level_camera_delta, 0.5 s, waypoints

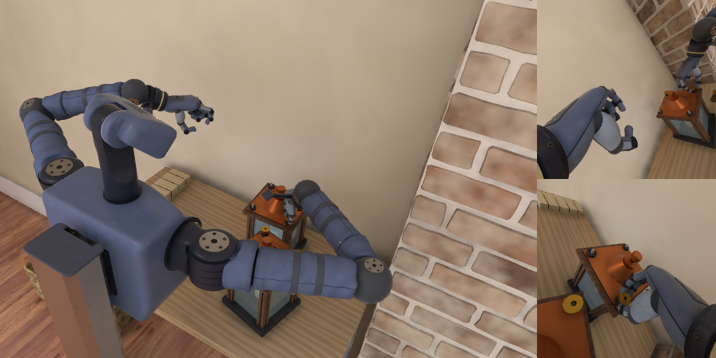R 131 918 1013, -1 100 5, -5 -5 100, 18, tips 14 31 124, 24 63 125, 6 64 125, -10 40 58, -21 40 53. L -152 713 1168, 46 88 11, -85 47 -22, 18, tips 17 -24 106, 17 -70 108, 6 -44 74, -10 -40 66, -21 -39 60. Base. Camera 1994, 4 61 79, 100 -7 0

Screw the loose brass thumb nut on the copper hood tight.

R499500501500601500485t503514496i498491497m500491496r499502498l500501499 L500500500500500500499t500501500i500500500m500500500r500500500l501500499 B500500500
